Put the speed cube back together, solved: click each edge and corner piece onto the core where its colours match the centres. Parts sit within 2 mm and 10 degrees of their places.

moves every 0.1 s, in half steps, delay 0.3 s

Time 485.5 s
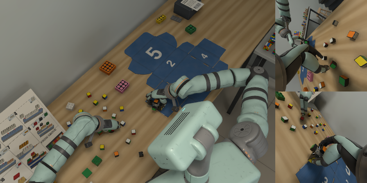C558 R515779406500600500408500539050t514511604i521574605m507573605e611731408 L466786379493594534402500481017t513482604i513440605m505464562e413742298

R494496502502490499500 L499498498502492493500
R482494507502476499500 L496500498506480485500
R472492510500462500500 L492500496511468478500
R465490513500450500500 L490500498511460473500
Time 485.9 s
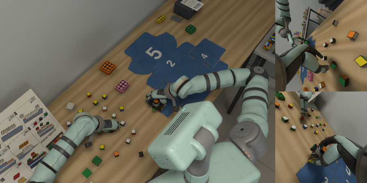C558 R515779406500600500407500538050t514511604i521574605m507573605e611731408 L466785379494594534402501480017t513482604i513440605m505464562e413742298

R461490516500446500500 L489500499510456471500e504532451
R460494517500446500500 L490500498507454471500e508534452
R463498518501446502500 L490500498502454470500
R463500518501446502500 L489500499496454473500
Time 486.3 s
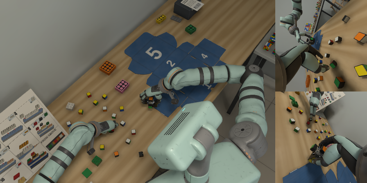C558 R508777409501600500400501507050t514511604i521574605m507573605e606731409 L464786379501592540412520456017t513482604i513440605m505464562e412746289

R461504516501446502500 L489498499489456473500
R463504515501448502500 L490498500483460470500
R470504511501458502500t505546481i497474496 L488500502479464468500
R479502506501470502500 L488498502475466466500
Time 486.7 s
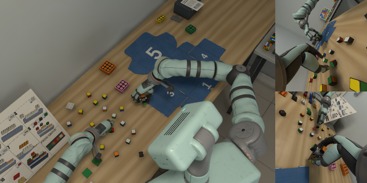C558 R500778413501600500406500466050t514511604i521574605m507573605e594733411 L462786379506591540439535429017t513482604i513440605m505464562e414752280

R491500502503484500500 L491498502472470463500
R500498500 L491498502472472463500
R503496500500500500500 L490498500476474461500
L490498500476476458500
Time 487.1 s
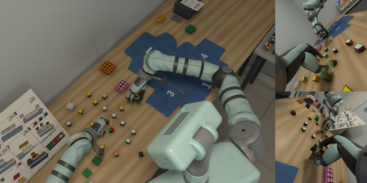C558 R493779415500600500420500440050t514511605i521574605m506573605e581736411 L459787380521594527470533410017t513482604i513440605m505464562e416755279

L490500500477478456500
L490500500477478456500
L492500499477478459500e503510500
L492500499482480465500
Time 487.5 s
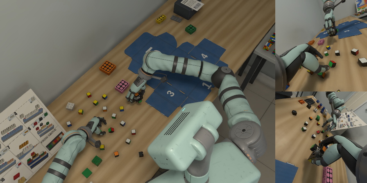C558 R493779416500600500420500440050t514511605i521574605m506573605e580736411 L458787380546587516497519402017t513482604i513440605m505464562e415754279

L492500499489488478500
L492498499494494489500
L494498499
R503498497 L497498500500500500500
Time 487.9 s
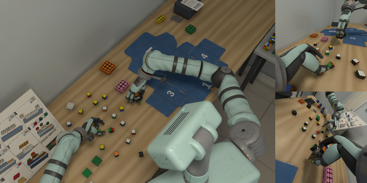C558 R493779415500600500420500440050t514511605i521574605m506573605e580736411 L456787380568573512516502401017t513482604i513440605m505464562e415755279

hold
hold
hold
L513506500
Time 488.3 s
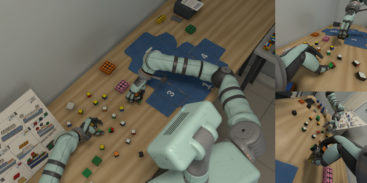C558 R493779415500600500420500440050t514511605i521574605m506573605e580736411 L454787380570571512517500402017t513482604i513440605m505464562e415755279

L527514501
L537522504
L539528507500502500500
L529528504
R498500501 L516524500t500497500i500501500
